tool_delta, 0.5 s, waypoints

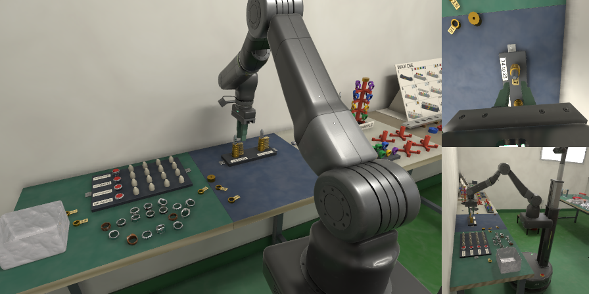R 66 459 958, -7 100 -4, -39 0 92, 24. Base. Camera 1358, -2 47 88, 100 3 0

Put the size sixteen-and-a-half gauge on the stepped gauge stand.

R534430454501500490500 B500500500
